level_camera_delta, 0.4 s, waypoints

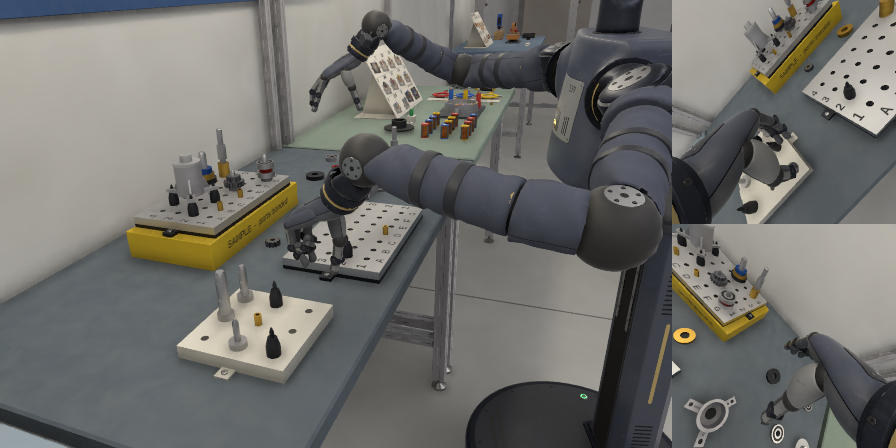R -10 283 1411, 0 100 0, -99 0 12, 96, tips 15 -12 123, 21 106 124, 4 106 125, -13 107 122, -28 104 102. L -43 407 783, -1 100 2, 78 2 -63, 38, tips 15 -20 124, 24 -73 125, 6 -73 125, -10 -40 66, -21 -39 60. Base. Camera 504, -2 40 92, 100 4 0

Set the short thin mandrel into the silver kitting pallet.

R500500500t500500500i500500500m500500500r500500500l500500500 L387501391499471498500t500500500i500500500m500500500r500499499l500500500 B500500500
